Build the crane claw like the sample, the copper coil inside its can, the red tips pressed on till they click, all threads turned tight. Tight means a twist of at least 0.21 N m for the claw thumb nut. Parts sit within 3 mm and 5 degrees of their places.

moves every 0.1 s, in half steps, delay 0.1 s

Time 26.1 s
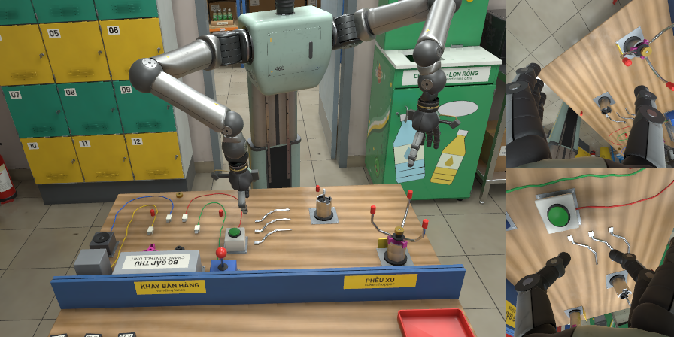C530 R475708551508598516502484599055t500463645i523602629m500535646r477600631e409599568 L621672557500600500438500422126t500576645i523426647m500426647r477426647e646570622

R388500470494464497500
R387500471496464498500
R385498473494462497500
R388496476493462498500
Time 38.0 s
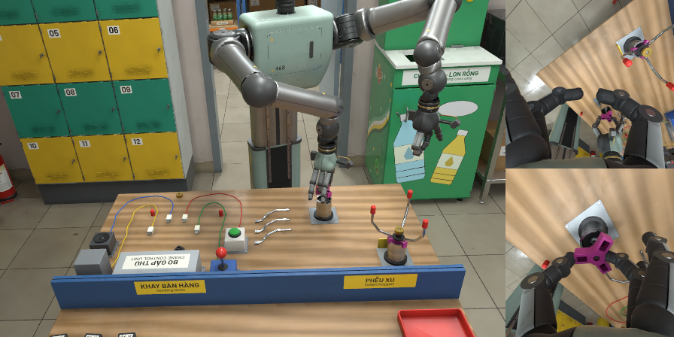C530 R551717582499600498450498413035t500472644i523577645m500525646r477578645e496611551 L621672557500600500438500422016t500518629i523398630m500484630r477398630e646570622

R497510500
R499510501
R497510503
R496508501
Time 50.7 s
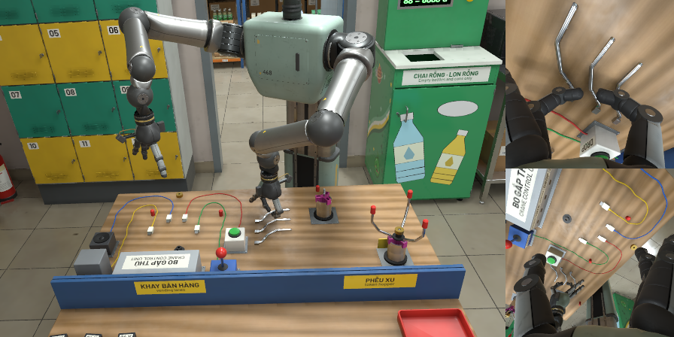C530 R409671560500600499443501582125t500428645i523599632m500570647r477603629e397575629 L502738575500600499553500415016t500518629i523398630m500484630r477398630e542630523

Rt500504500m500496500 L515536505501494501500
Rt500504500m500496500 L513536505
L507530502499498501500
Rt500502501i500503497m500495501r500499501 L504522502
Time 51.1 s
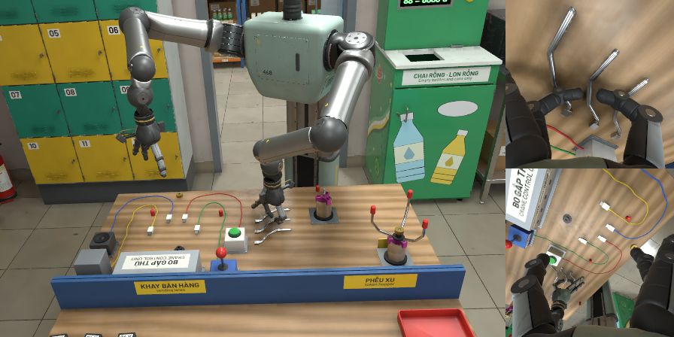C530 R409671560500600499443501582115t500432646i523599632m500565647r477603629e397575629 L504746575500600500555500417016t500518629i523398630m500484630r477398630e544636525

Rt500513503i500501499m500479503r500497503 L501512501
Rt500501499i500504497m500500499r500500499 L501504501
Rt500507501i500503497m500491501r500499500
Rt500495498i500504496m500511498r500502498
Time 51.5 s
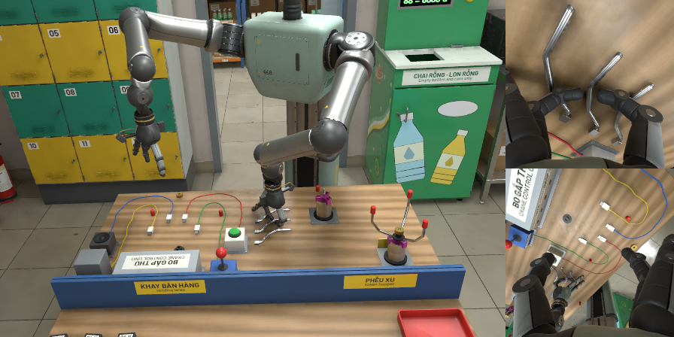C530 R409670560500600499443501582101t500438647i523600632m500556649r477601631e397575629 L504747575499600499556500417015t500518629i523398630m500484630r477398630e544637525

Rr500502498 Lm500500501
Rr500502498
Rr500503497
Rm500501499r500503498 Lm500499501
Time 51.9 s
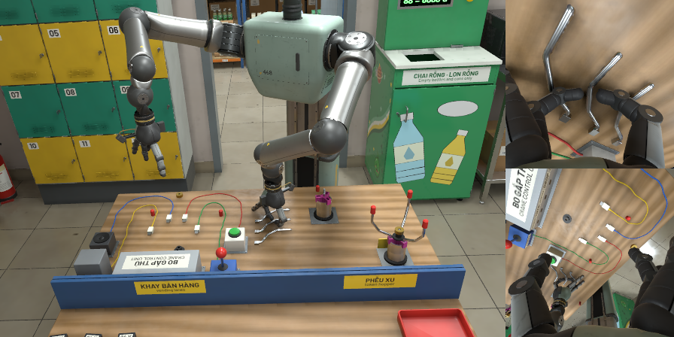C530 R409671560500600499443501582113t500434645i523602629m500564647r477598633e397575629 L504747575499600500556500417015t500517629i523398630m500485630r477398630e544637525

Rr500503498 L503500500
Rr500504496 Lt500499501m500501501
Lt500495500m500504500
Rr500503497
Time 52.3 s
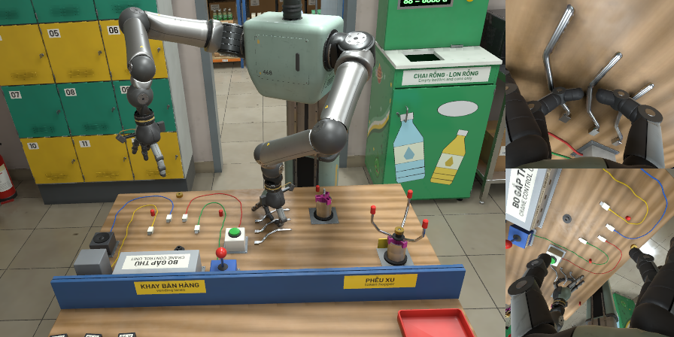C530 R409671560500600500443501582113t500433645i523602629m500564647r477599632e397575629 L504747575499600500556500417013t500516629i523398630m500485630r477398630e544637525

Lm500505500
Lt500497500m500504500
Lt500497501m500504501
Lt500497500m500504500
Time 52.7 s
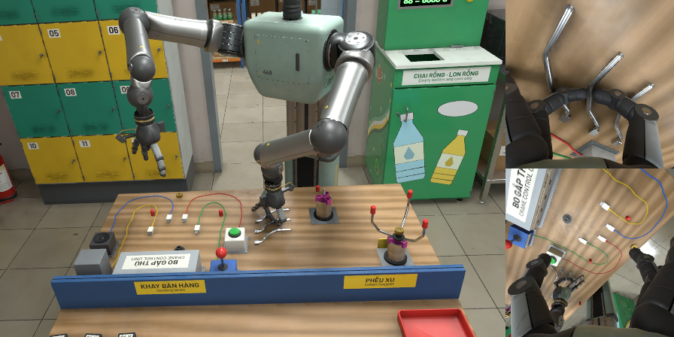C530 R409671560500600499443501582114t500433645i523602629m500564647r477600632e397575629 L504747575499600500556500417004t500512629i523398630m500491630r477398630e544637525

Rr500504496 Lt500501500m500501500
Lt500500499i500501501m500503498r500501501
Lt500499498i500505504m500504497r500505504
Lt500497499i500507506m500505498r500507506
Li500507506r500507506
L503500500m500503499
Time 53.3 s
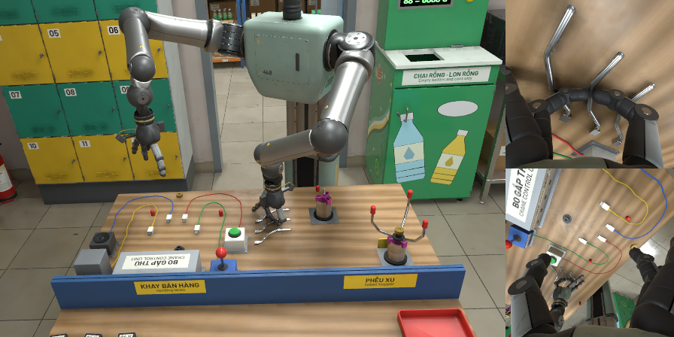C530 R409671560500600499443501582114t500433645i523602629m500564647r477600632e397575629 L504747575499600500556501417002t500512628i523400632m500492630r477401632e545636525

Li500508506m500504499r500507506
L504502499499500499500m500504498r500507505
Rt500502500m500498500r500503497 Li500505504r500505504
Rt500505500m500495500 L506500497t500497499i500503502r500502502
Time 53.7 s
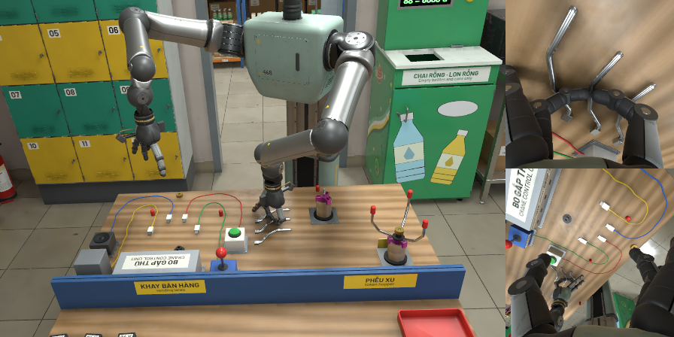C530 R409671560500600499443501582113t500434645i523602629m500564647r477600632e397575629 L504747576499600501556502417001t500512629i523403634m500492630r477403634e545636525

Rt500509500m500491500 L506496497i500501501r500501501
Rt500510500m500490500 L504488499t500497498i500500499m500505497r500500499
Rt500509500m500489500 L503480500t500496498m500506497
Rt500507500m500489500 L501468501503496497500
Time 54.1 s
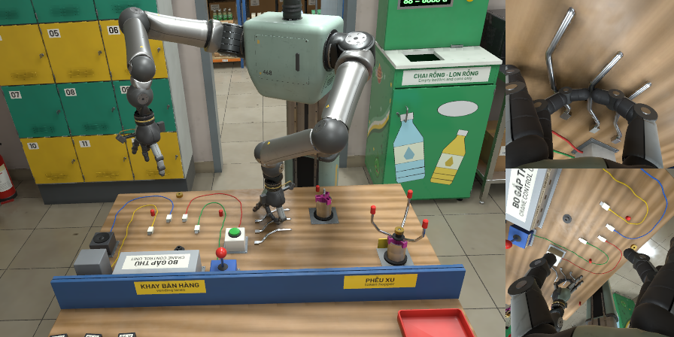C530 R409671560500600500443501582092t500443645i523602629m500553646r477599632e397575629 L504745575499600500556501417001t500511629i523406636m500492630r477406636e545635524

Rt500506500m500488497 L506458503510490493500t500495497m500507496r500497498
Rt500506500m500488492 L511456503523478487500t500494497i500496497m500508495
Rt500507500m500489488 L515460505532466482500
Rt500508497m500490487 L522458507538460476500t500493496i500497497m500510494r500498499
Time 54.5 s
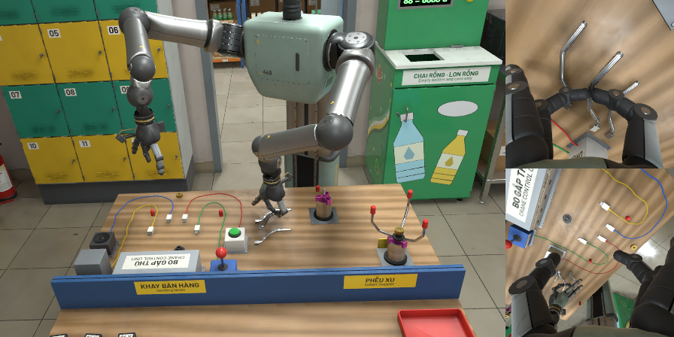C530 R409671560500600499443501582070t500449645i523602629m500537639r477599632e397575629 L506736576507598516568507427001t500511629i523406636m500492630r477404635e550631520

Rt500509494m500496493 L525456510539456472500
Rt500509491m500496496 L529456511537456469500t500492495i500499499m500512493r500501500
Rt500509489 L532454511534456466500i500498499m500513492r500502501
Rt500510488 L533452513533456465500r500504503e536498492
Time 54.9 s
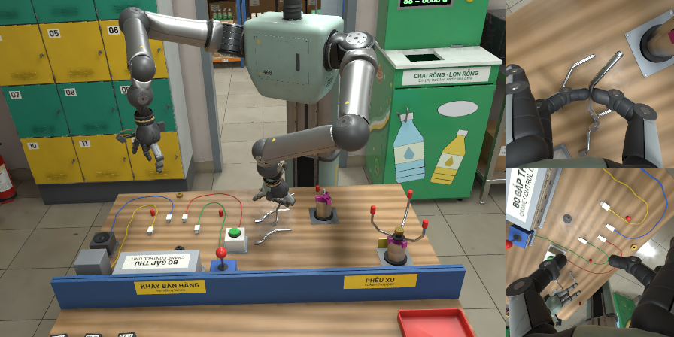C530 R409671560500600500443501582052t500461637i523602629m500531631r477599632e397575629 L513726579518586547590505456001t500511629i523407638m500492631r477405636e560631518

Rt500507496i500500501m500496498r500503497 L534450510533456465500t500491494m500514491r500506504e539498492
Rt500506501i500497503m500488495r500501499 L534450510533456462500e536492492
Rt500497501i500501500m500501500r500504497 L532450508531458460500t500490494i500501501m500516490e531488493
Rt500499497 L529452505531460460500t500490493i500502501m500516489r500504502e534496496
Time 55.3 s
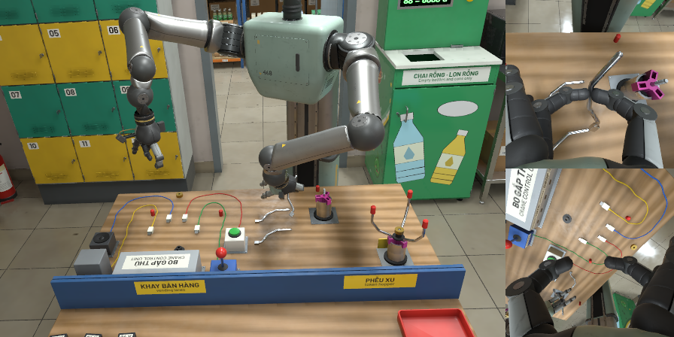C530 R409670560500600500443501582038t500469632i523601630m500524628r477598633e397575629 L519716581520569570598487484001t500511629i523405636m500492631r477411639e567630516

Rt500500497i500501499 L527454505533462462500e533498497
Rt500501498m500503501 L525458504534464460500t500489492i500502501m500518488r500503502e524500497
Ri500502498 L524462502536466459500t500488492i500505503m500518487r500503502e525506501
L520472501537468458500i500506504m500519487e515516505
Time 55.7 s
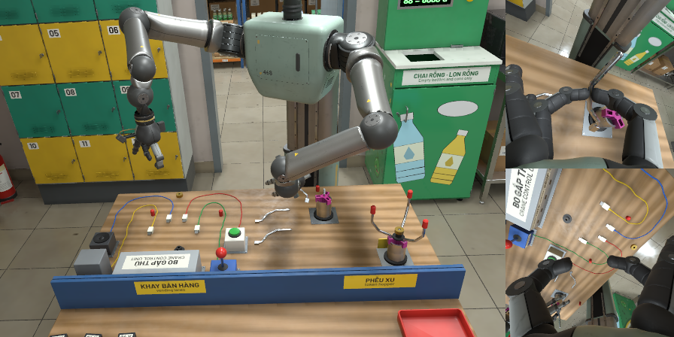C530 R409671560500600500443501582045t500468629i523601631m500530631r477602629e397576629 L525705582513539591589455506001t500511629i523409638m500492631r477414641e577630516

L514484501537474460500t500487491i500506504m500520486r500503501e498518507
L511506500528482471500i500505503m500520485r500503501e486524508
L507522502518488484500e480524508
L503522503t500486490m500522484r500502501e480514505
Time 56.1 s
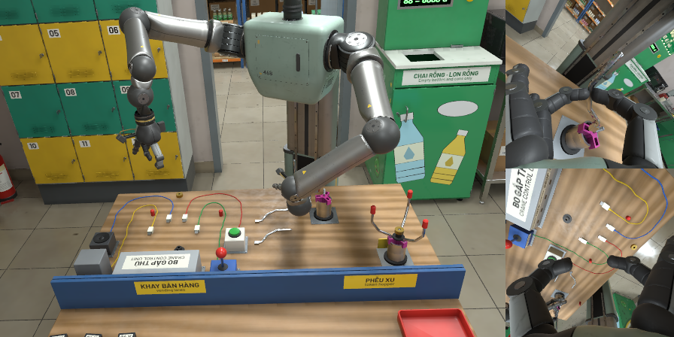C530 R409670560500600500443501582045t500468629i523601631m500530631r477603629e397575629 L527705582505517598576435507001t500511629i523415642m500492631r477418643e576634517

L503518503501500499500i500503501m500522483r500502501e479510503
hold
Lt500485489i500504502m500523482r500502501
Li500504502r500502501
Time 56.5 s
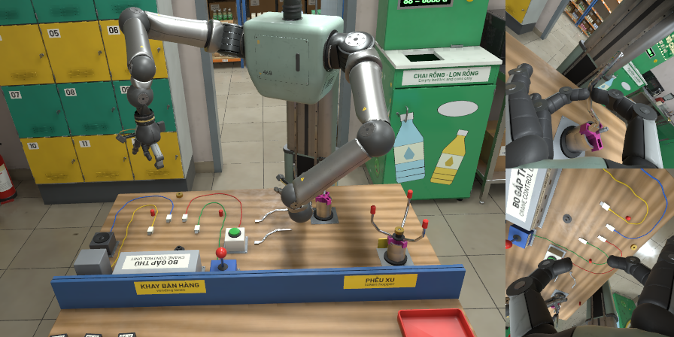C530 R409671560500600500443501582045t500468629i523601631m500530631r477603629e397575629 L527708582505516599575434507001t500511629i523418643m500492631r477420644e574636518

hold
Rt500503500i500502498m500498500
Rt500507500m500495500 L503500503
Rt500510500m500491500 L504502504501500499500
Rt500512500i500502498m500489500 L505504506501502499500
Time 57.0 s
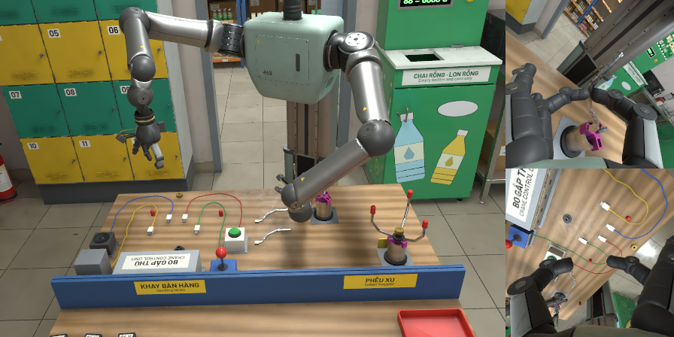C530 R409670560500600500443501582041t500470629i523601631m500529631r477603629e397575629 L527708582505516599575435507001t500511629i523421645m500492631r477421644e574636518

Rt500502500m500498500 L505506506
Rt500502498i500501499m500494497r500498502 L507506507500502497500
Rt500496500i500502498m500499500r500500499 L507506507500504497500
Rt500501500m500496501 L504506507
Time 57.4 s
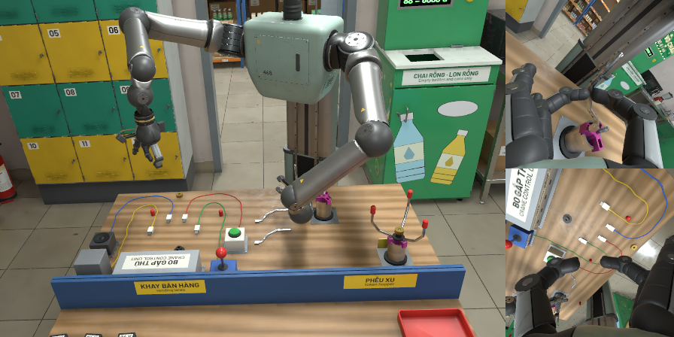C530 R409671560500600500443501582024t500478629i523600631m500520629r477602630e397575629 L528709583507515599574433505001t500511629i523421645m500492631r477421644e572637518

Rt500503500m500497501 L504506507501502499500
Rt500505500r500502498 L504506504
Rt500502499m500497499 L503504503
Rt500507496i500500499m500488494r500501499 L501502501
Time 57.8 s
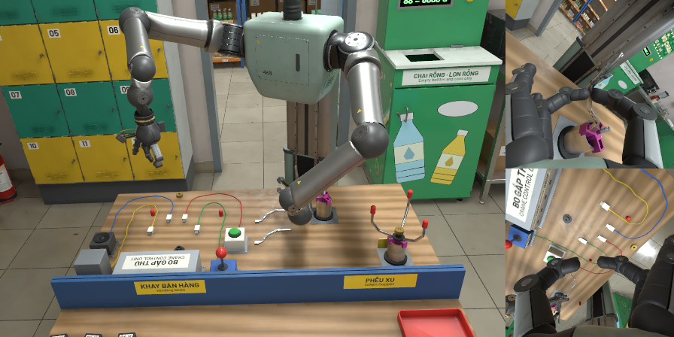C530 R409671560500600500443501582019t500480629i523600632m500517630r477599632e397575629 L529711584509514599574432503001t500511629i523421645m500492631r477421644e570638519

Rt500501500i500503497m500499500r500504497 L500502503
Rt500501500m500500501
Rt500500501i500504496m500506503 L500500503
Rt500500501r500504496 L500500503500500503500
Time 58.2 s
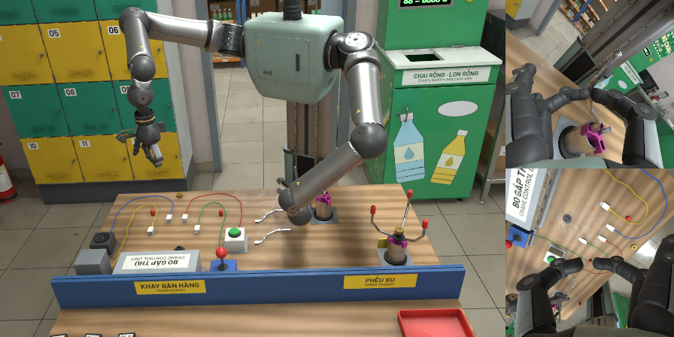C530 R409670560500600500443501582013t500482628i523599633m500513630r477600632e397575629 L529711584509514599573432503001t500511629i523421645m500492631r477421644e570638519

Ri500504496r500503497 L501500504501500504500
Ri500504496 L503500503504500504500
Rr500502498 L504498499505500506500
L504498496507500507500
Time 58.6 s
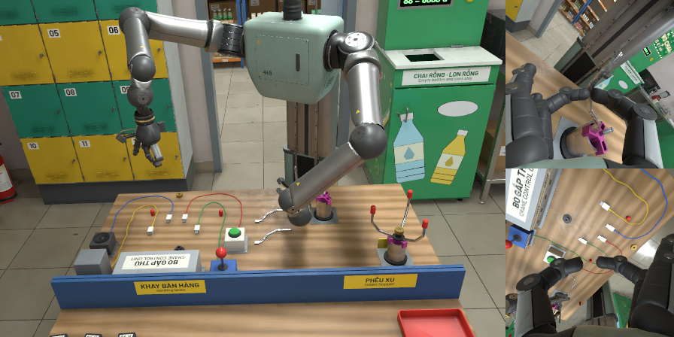C530 R409671560500600500443501582016t500482629i523598633m500516630r477600631e397575629 L529712585508512599575434502001t500511629i523421645m500492631r477421644e569638519

Ri500504496 L506498497508500506500
L506498497508500506500
L506498497507502507500
L506498497507502507500
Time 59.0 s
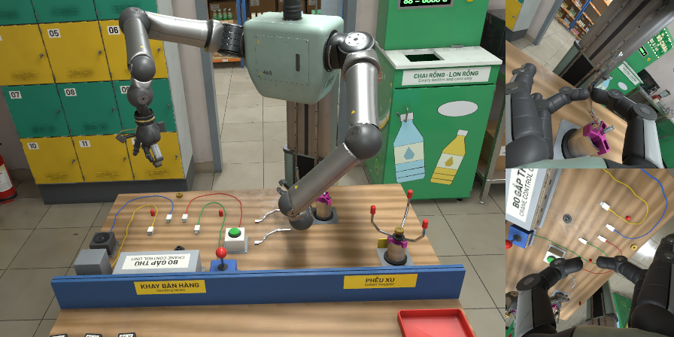C530 R409671560500600500443501582016t500482629i523598633m500516630r477599632e397575629 L529711583508507599578438498001t500511629i523421645m500492631r477421644e565638520

Ri500504496 L506498497507500507500
L506500497505500506500
L504500499504500504500
L504504499
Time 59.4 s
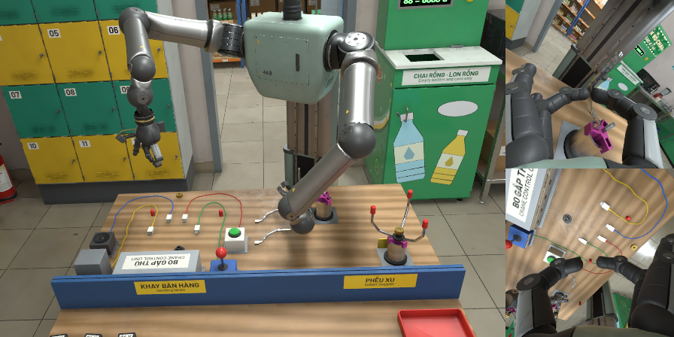C530 R409671560500600500443501582016t500482629i523597634m500516630r477599632e397575629 L530711583508502600581442494001t500511629i523421645m500492631r477421644e561638520

L503506500
Ri500504496 L503504503
L503502503
hold
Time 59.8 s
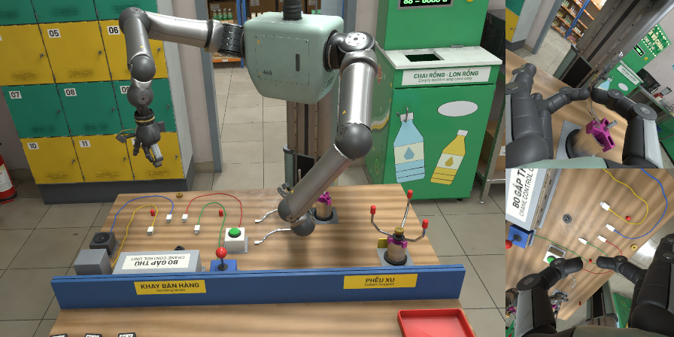C530 R409671560500600500443501582016t500482629i523597634m500516630r477599632e397575629 L530712582508502600582443494001t500511629i523421645m500492631r477421644e560639521

hold
Ri500504497 Lt500489492i500501500m500518487r500501501
R504498502 Lt500496497m500507496r500501500
R511500500500504500500 Lt500501500i500499500m500500501r500500499
R518502499500510497500i500504496 Li500499500m500499500r500499500
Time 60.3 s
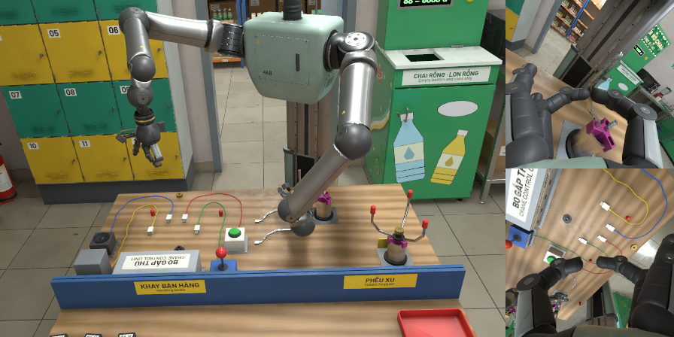C530 R409671560500600499443501582016t500482629i523599633m500516630r477599632e397576629 L530713582508502600582442494001t500511629i523422645m500492631r477422645e560639521

R526506498500526494500 Lt500501500r500499500
R530512497500542492500i500504497 Lt500502500m500498500
R538520497499554490500i500502498 Lt500504500m500497500
R547526498500562489500i500504497r500504496 L501498501t500507500i500492496m500493500r500492496
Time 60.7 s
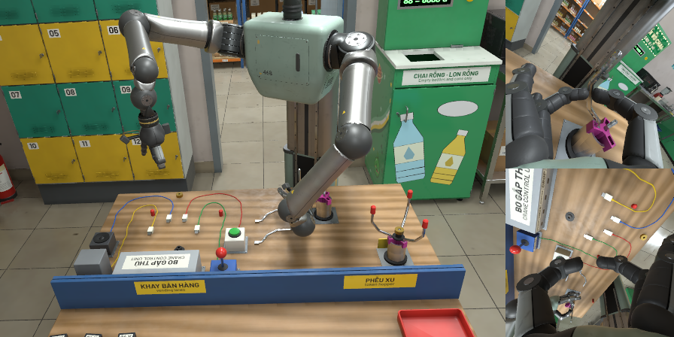C530 R414672559504600499459502591016t500482629i523599632m500516630r477599632e396578628 L531713582508502600582442494003t500512629i523421645m500491631r477421644e560639521

R555532498503564489500 L502498496i500486492m500492500r500486492
R564538496505566487500i500501499r500503498 L501498486i500485491r500486492
R572542496506568489500e502536476 L499498463i500487491r500487491
R575544496507566490500i500501499r500503497e508536468 L497494446497502503500i500489492m500499499r500489492
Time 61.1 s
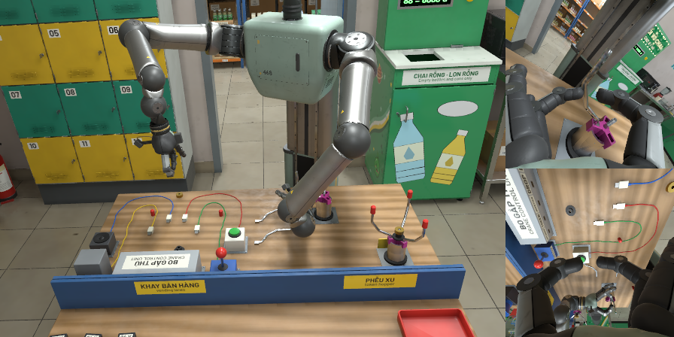C530 R427681558513599497513501599016t500482629i523601630m500516630r477601631e395587625 L530712579508502600582442494018t500518629i523408637m500483631r477408637e556636521

R581548496509566492500e510542464 L495484439481506506500i500492494
R585552498509564492500r500501499e511546462 L496474436461510508500i500495496r500495496
R593554501510566493500 L497460426450512514500i500498498
R593552501510566496500 L499452419447514516500
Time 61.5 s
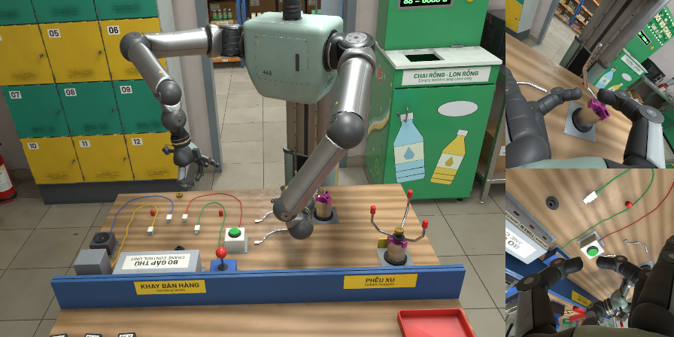C530 R443691557517598497554494584016t500482629i523601631m500516630r477603629e397594619 L529710567512517598584445499019t500519629i523398630m500482630r477398630e556627517

R595554502510566496500 L496446414447514516500
R593556504510566496500 L492440409450514516500i500497498
R592558505511564498500 L490440409454512515500
R592556505513564499500e550554443 L491440408454512515500i500498498
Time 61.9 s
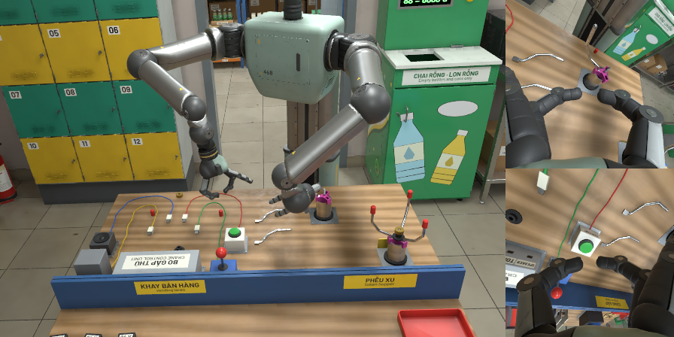C530 R466705557518598496590486542016t500482629i523601631m500516630r477603629e405610606 L527698544516559579591460511019t500519629i523399630m500482630r477398630e569601511

R590556507511566500500 L493440406454512515500e521412505
R587554509511566503500 L491440408455510517500
R583550511511566503500 L492442409455510517500
R576548509510566505500 L491444410454508515500
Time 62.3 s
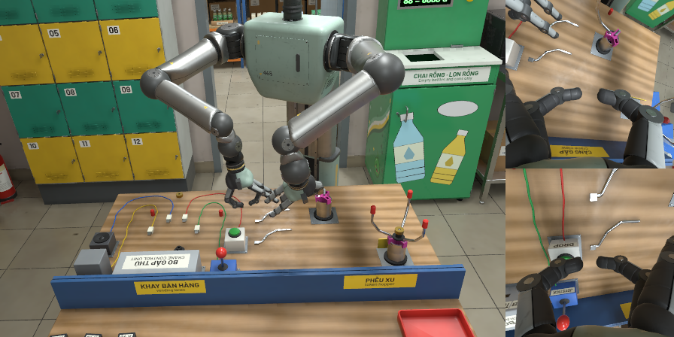C530 R485718558515599497599485493016t500482629i523601631m500516630r477603629e418623595 L525686522512584553596476515019t500519629i523397629m500482630r477398630e576584513

R569546510510566507500 L488446410450508514500
R560542510510566507500 L488452416448506515500e531452515
R549538509508566509500 L490462430451504512500
R538536509505562512500e561520474 L494474449457502510500
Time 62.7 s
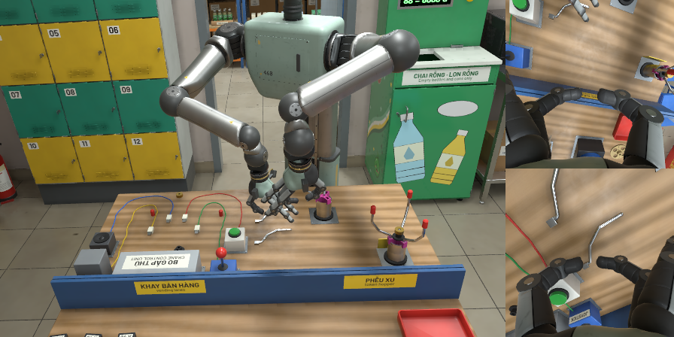C530 R499728559508600499583493445016t500482629i523601631m500516630r477603629e433634588 L523675501504598518599493516019t500519629i523397629m500482630r477398630e584573516

R525534507504552510500e555504474 L493484466471502507500
R514530503502540509500e539510486 L495492477487500504500
R504528504501522504500e521516497 L496498490
R500524503
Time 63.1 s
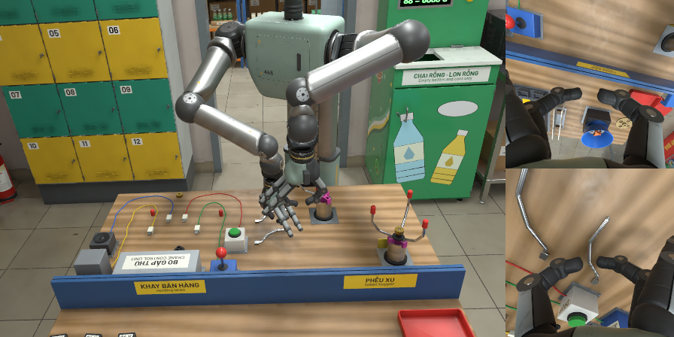C530 R505736560500600500559500419016t500482629i523601631m500516630r477603629e443637585 L522673493499600501599500516019t500519629i523397629m500482630r477398630e586572517

R497512503
hold
R500498503499500501500
hold
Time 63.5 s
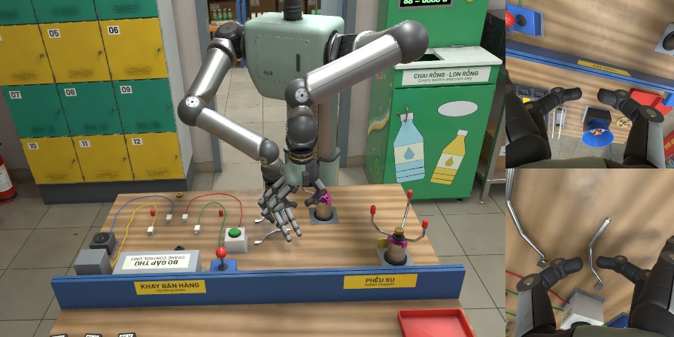C530 R504738560500600500558500419016t500482629i523601631m500516630r477603629e443637585 L521673493500600501599500516019t500519629i523397629m500482630r477398630e587572517

hold
hold
hold
L496498504
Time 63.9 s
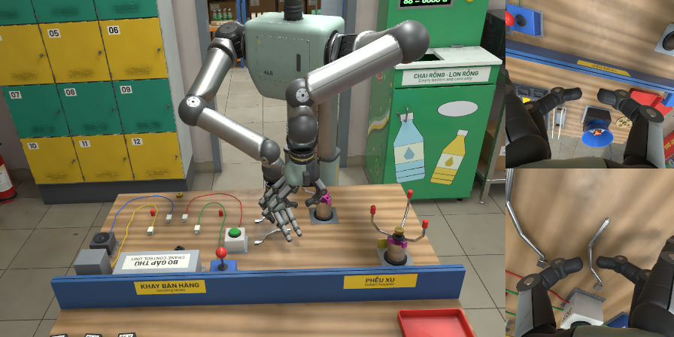C530 R504738560500600500558500419016t500482629i523601631m500516630r477603629e443637585 L521673493500600501599500516019t500519629i523397629m500482630r477398630e587572517

R497498503 L495498507
L497498506
hold
hold
R496504501
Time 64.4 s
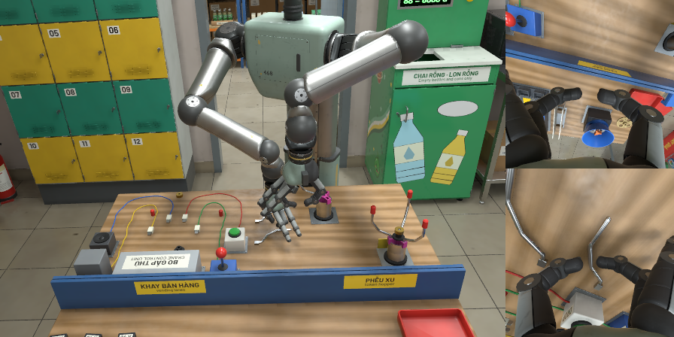C530 R504738560500600500558500419016t500482629i523601631m500516630r477603629e443637585 L521673493500600501599500516019t500519629i523397629m500482630r477398630e586572517

R490510498500502500500
R485518492500506500500
R482524489500506500500
R487526495
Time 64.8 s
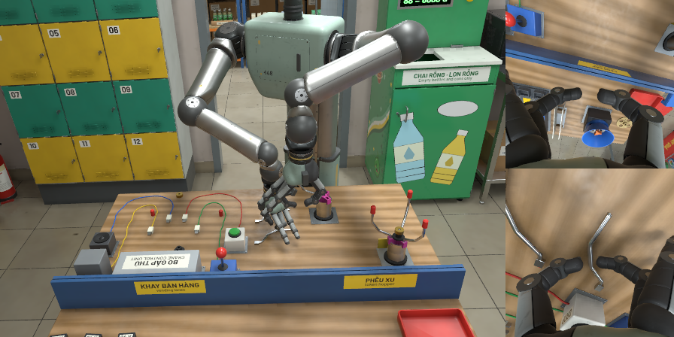C530 R502742558500600500556500417016t500482629i523601631m500516630r477603629e442639586 L521673493500600501599500516019t500519629i523397629m500482630r477398630e586572517

R494524500499502499500
R496518501
R499510501
R500504503500500500500
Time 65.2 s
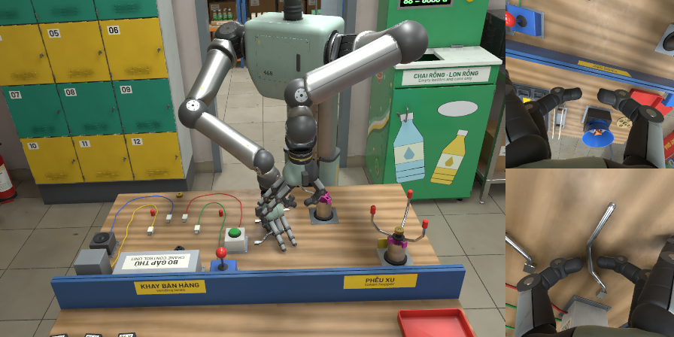C530 R500746557500600500555500416016t500482629i523601631m500516630r477603629e443641587 L521673493500600501599500516019t500519629i523397629m500482630r477398630e586572517

hold
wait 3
R500500503t500503500m500497500
Rt500504500m500495500
Rt500504500
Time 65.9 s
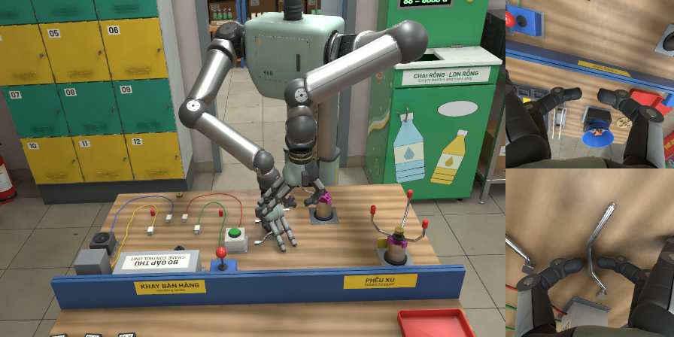C530 R501746557500600500555500416016t500483629i523601631m500516630r477603629e443641587 L521673493500600501599500516019t500519629i523397629m500482630r477398630e586572517

Rt500504500m500496500
Rm500496501
Rt500503501m500496501
Rt500503501m500496501
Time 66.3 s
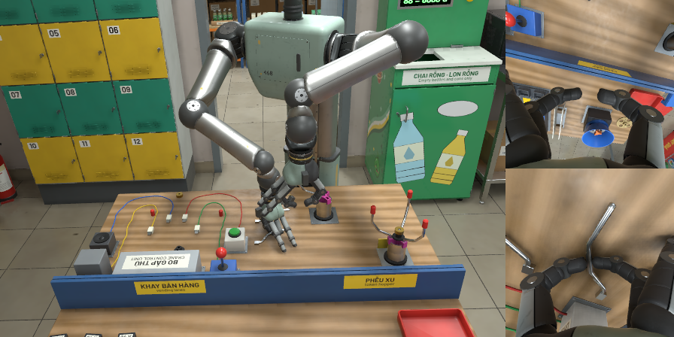C530 R501746557500600500555500416005t500487628i523601631m500510630r477603629e443641587 L521673493500600501599500516019t500519629i523397629m500482630r477398630e586572517

Rt500499500m500499500
Rt500501499i500500499m500497498r500498502
Rt500502498i500497503m500495497r500494505
Ri500495504m500496497
Ri500494505m500495498r500494505
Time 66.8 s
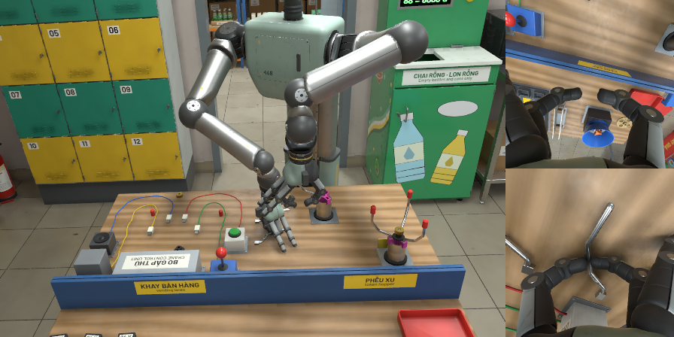C530 R501746557500600500555500416003t500488628i523599632m500508630r477600632e443641587 L521673493500600501599500516019t500519629i523397629m500482630r477398630e586572517

Rt500503499i500493505r500494505
Rr500494505
hold
R498498504500500500500i500494504
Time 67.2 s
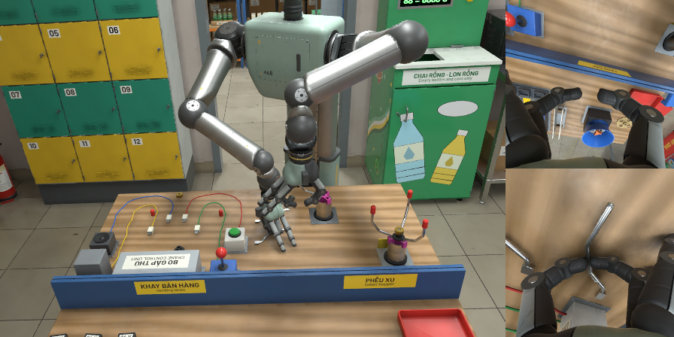C530 R501746557501600499555499416002t500488628i523596634m500508630r477597634e442641587 L521673493500600501599500516019t500519629i523397629m500482630r477398630e586572517

R498498504501500501500i500495503r500499501
R498494504i500497502m500495497r500501499
R498486504t500504498i500499501m500494497
R498472504i500499501m500493496
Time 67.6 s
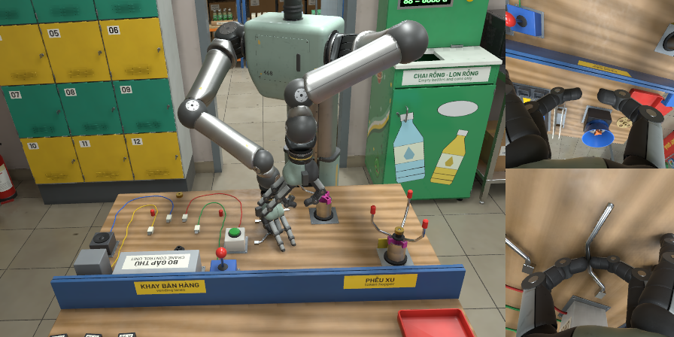C530 R501745557501600499555499416002t500488629i523593636m500508630r477596635e442641587 L521673493500600501599500516019t500519629i523397629m500482630r477398630e586572517

R499454501t500505498m500492496
R497434503500498497500t500505497i500499501m500491495r500502498
R493418507499496496500e466454496
R487404507496496493500t500507496i500498501m500489493r500502498e458426493
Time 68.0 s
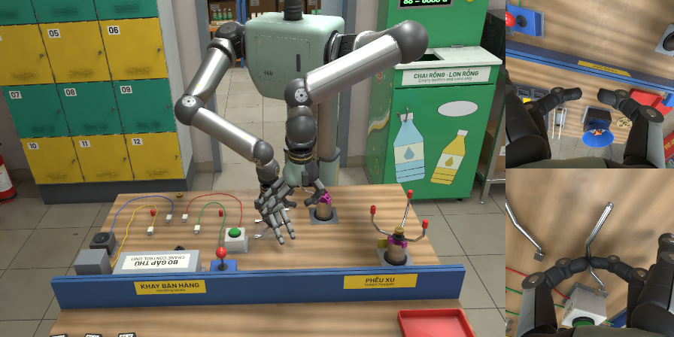C530 R500734557502600499555498417001t500489629i523593637m500508631r477594637e437634586 L521673493500600501599500516019t500519629i523397629m500482630r477398630e586572517

R487394507495496491500e458402490
R490388507496498493500t500508496m500488492r500503498e463398493
R494384505499498496500t500508495i500498501m500487491e478398493
R501382501e493392490
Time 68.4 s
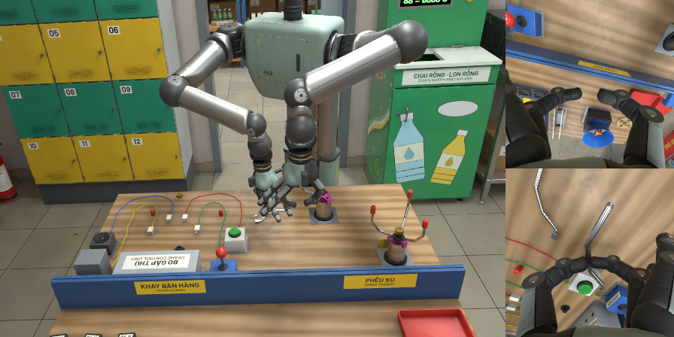C530 R498714558506600496557493418001t500489629i523591638m500508631r477592638e430618585 L521673493500600501599500516019t500519629i523397629m500482630r477398630e586572517

R506384497503500500500t500509494i500497502m500485490r500501499e509382492
R510392496504502504500e527382491
R513406493504504507500t500510494i500497502m500484489e539392492
R513432496505504509500m500483488r500497502e537424493
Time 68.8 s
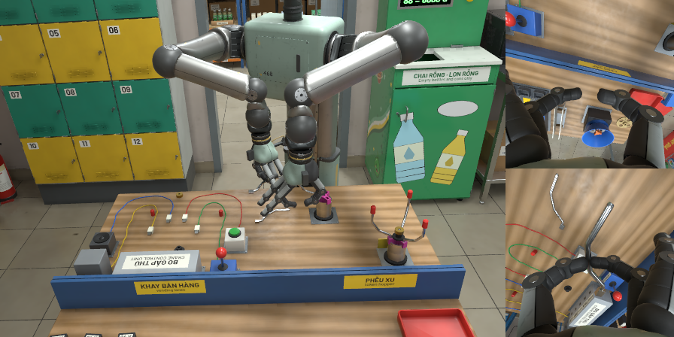C530 R500686557505600497557495418001t500489629i523588640m500508631r477594636e433587583 L521672493500600501599500516019t500519629i523397629m500482630r477398630e586572517

R507456499505504506500e530452497
R503476500504502504500t500511493i500498501m500482487r500496503e520472498
Rt500512492i500497501m500481486r500496503
hold
